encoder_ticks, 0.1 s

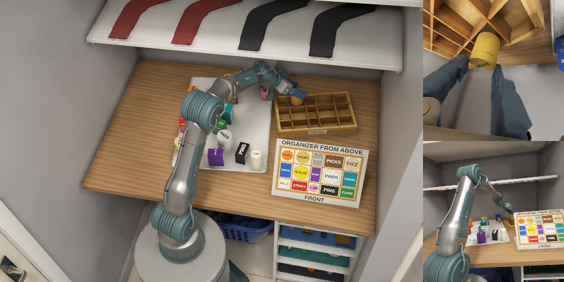R joints 16 29 91 -45 25 61, 717 -276 107, 53 -46 -71, 66 75 1, 48. Torso joints 12. Base. Camera -626 -467 1526, 56 25 -79, 29 -95 -9
2233,2374,3081,1539,2331,2741,48,12,0,0,2048

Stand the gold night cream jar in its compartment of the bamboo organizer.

2232,2385,3094,1495,2318,2787,44,12,0,0,2048
